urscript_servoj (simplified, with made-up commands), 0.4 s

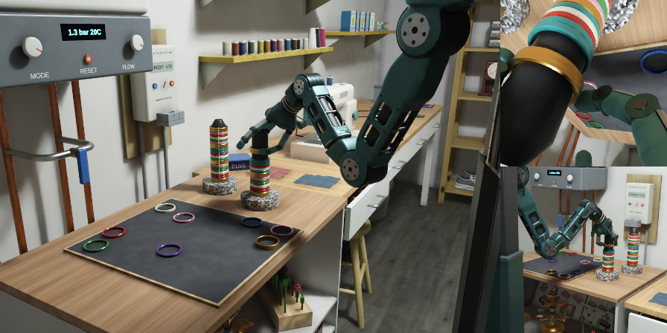R joints 43 19 119 0 -87 -141, 469 -274 179, 48 12 -87, -32 95 -5, 87, tips 0 -71 152, 0 0 145, -73 42 153. Torso joints 683. Base. Camera 224 960 523, 21 -93 -30, -98 -22 0
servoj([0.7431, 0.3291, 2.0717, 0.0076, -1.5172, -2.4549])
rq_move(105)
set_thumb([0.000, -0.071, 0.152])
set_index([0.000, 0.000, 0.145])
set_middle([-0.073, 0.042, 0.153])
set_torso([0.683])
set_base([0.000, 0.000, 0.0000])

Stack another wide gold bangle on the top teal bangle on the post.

servoj([0.7422, 0.2882, 2.0400, 0.0060, -1.4369, -2.4548])
rq_move(130)
set_thumb([0.000, -0.054, 0.154])
set_index([-0.008, -0.005, 0.139])
